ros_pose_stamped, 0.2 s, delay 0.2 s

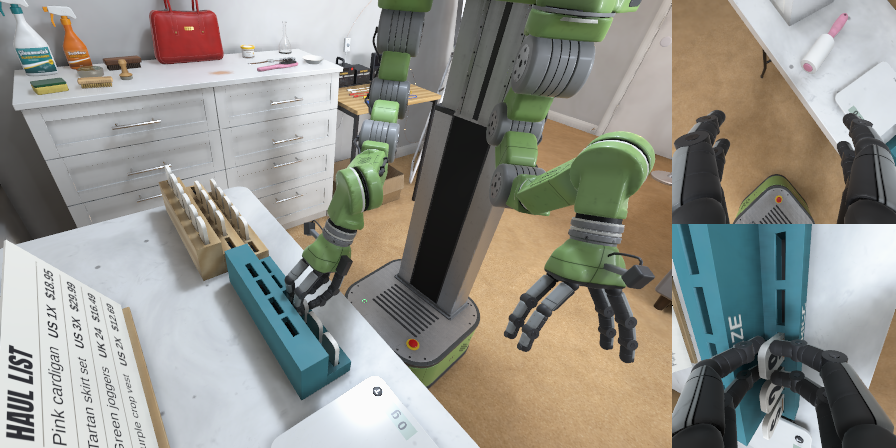R 609 116 60, 39 -4 -92, -92 6 -40, 6, tips 18 -28 147, 18 -7 134, -18 -8 133, -18 -29 148. L 421 490 187, 36 31 -88, 74 -67 8, 126, tips 18 74 147, 18 -74 147, -18 -74 147, -18 74 147. Base. Camera 895 496 611, -54 -59 -60, -77 64 6
right_pose: {position: {x: 0.6087, y: 0.1158, z: 0.0604}, orientation: {x: -0.669, y: 0.715, z: -0.152, w: 0.133}}
right_gripper: {position: 0.0057}
right_thumb: {thumb_x: 0.0184, thumb_y: -0.0283, thumb_z: 0.1469}
right_index: {index_x: 0.0184, index_y: -0.0066, index_z: 0.1340}
right_middle: {middle_x: -0.0184, middle_y: -0.0078, middle_z: 0.1335}
right_ring: {ring_x: -0.0184, ring_y: -0.0293, ring_z: 0.1475}
left_pose: {position: {x: 0.4213, y: 0.4901, z: 0.1867}, orientation: {x: -0.882, y: -0.403, z: -0.237, w: 0.065}}
left_gripper: {position: 0.1261}
left_thumb: {thumb_x: 0.0184, thumb_y: 0.0740, thumb_z: 0.1466}
left_index: {index_x: 0.0184, index_y: -0.0741, index_z: 0.1465}
left_middle: {middle_x: -0.0184, middle_y: -0.0741, middle_z: 0.1465}
left_ring: {ring_x: -0.0184, ring_y: 0.0741, ring_z: 0.1465}
base: {forward: 0.0000, left: 0.0000, turn_left: 0.000}

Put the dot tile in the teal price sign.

right_pose: {position: {x: 0.6087, y: 0.1158, z: 0.0605}, orientation: {x: -0.669, y: 0.715, z: -0.152, w: 0.133}}
right_gripper: {position: 0.0097}
right_thumb: {thumb_x: 0.0184, thumb_y: -0.0320, thumb_z: 0.1468}
right_index: {index_x: 0.0184, index_y: -0.0069, index_z: 0.1340}
right_middle: {middle_x: -0.0184, middle_y: -0.0073, middle_z: 0.1347}
right_ring: {ring_x: -0.0184, ring_y: -0.0311, ring_z: 0.1465}
left_pose: {position: {x: 0.4213, y: 0.4900, z: 0.1868}, orientation: {x: -0.882, y: -0.403, z: -0.237, w: 0.066}}
base: {forward: 0.0000, left: 0.0001, turn_left: 0.000}
